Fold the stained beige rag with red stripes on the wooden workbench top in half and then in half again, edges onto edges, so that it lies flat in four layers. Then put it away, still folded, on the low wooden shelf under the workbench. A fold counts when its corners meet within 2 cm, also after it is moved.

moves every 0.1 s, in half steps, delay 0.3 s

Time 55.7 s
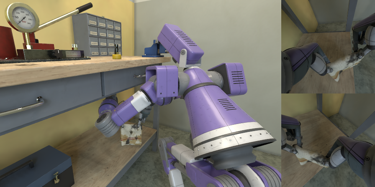C516 R500633495469589467500535594002t516529625i517547624m506545563r489543556e585574514 L471633495526593474500473404002t513472624i518454624m507455563r490457556e463587410

hold
hold
hold
hold
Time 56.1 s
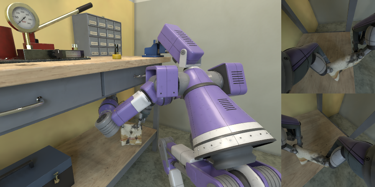C516 R500633495469589467500535594002t516529625i517547624m506545563r489543556e585574514 L471633495526593474500473404002t513472624i518454624m507455563r490457556e463587410

hold
hold
hold
hold
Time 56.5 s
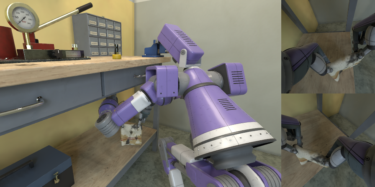C516 R500633495469589467500535594002t516529625i517547624m506545563r489543556e585574514 L471633495526593474500473404002t513472624i518454624m507455563r490457556e463587410

hold
hold
R500510518e510512498 L502510517
R502522538502500501500e519530492 L502522538
R501532558503502503500e527540489 L503532559502502501500
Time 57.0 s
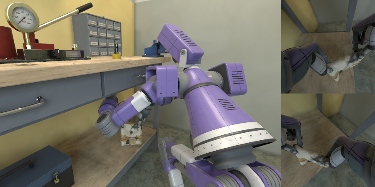C516 R500633495469589467500535594002t516529625i517547624m506545563r489543556e585574514 L471633495526593474500473404002t513472624i518454624m507455563r490457556e463587410

R501534568505502504500e525532492 L504534571503502503500
R503536575507502504500e520514501 L503534578
R503534575507502504500e513506503 L502534577504502501500
R504538573507502504500 L502538574
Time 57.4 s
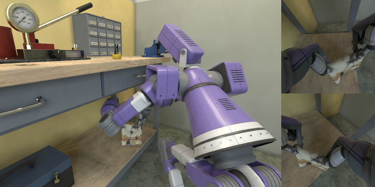C516 R500638504468589468501534594002t516529625i517547624m506545563r489543556e588579512 L472638504526593474499473404002t513472624i518454624m507455563r490457556e464590417

R503546569507502504500 L503544569506500502500
R502552564506502502500 L502552564506500502500
R500556562506502502500 L502558564506500502500
R501556558505502504500 L502558561506500502500
